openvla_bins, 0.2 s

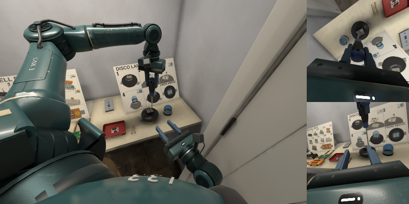R 45 102 430, -54 -54 65, 84 -34 41, 50. L -7 -86 503, 0 77 64, -92 -25 31, 33. Base. Head 33 40. Camera 495, 0 -77 -64

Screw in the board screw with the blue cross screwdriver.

128 128 128 128 128 128 115 128 128 127 127 194 181 1 128 128 128 128 128
